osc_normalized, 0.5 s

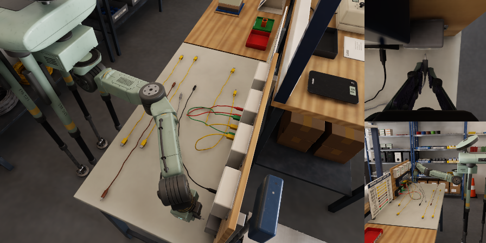R 832 -335 871, 19 11 -98, 0 -99 -11, 12. Base. Camera 882 -548 1664, -23 56 -79, 92 38 0

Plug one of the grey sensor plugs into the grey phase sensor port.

[0.055, 0.001, -0.001, 0.000, 0.000, 0.000, 1.00, 0.000, 0.000, 0.000]
